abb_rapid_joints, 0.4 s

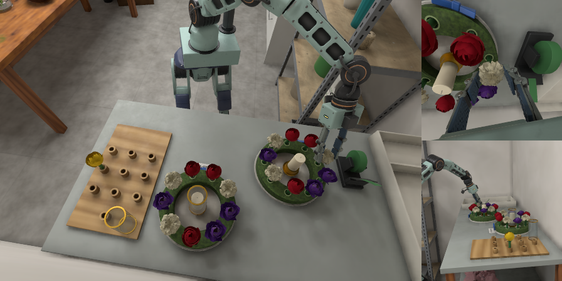R joints -16 49 28 69 -44 49 51, 669 330 112, 41 3 -91, -9 100 -1, 52. Torso joints 341. Base. Camera 930 -136 716, -52 12 -85, 16 99 4
MoveAbsJ [-16.0,49.4,28.1,69.4,-43.9,49.3,50.9], vmax, fine, tool0;
g_MoveTo 51.6;
Set_torso [341.0];
Set_base [0.0,0.0,0.0];

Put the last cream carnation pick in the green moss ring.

MoveAbsJ [-15.7,49.7,28.6,69.7,-44.6,49.1,51.4], vmax, fine, tool0;
g_MoveTo 66.7;
Set_base [-0.1,0.2,0.0];
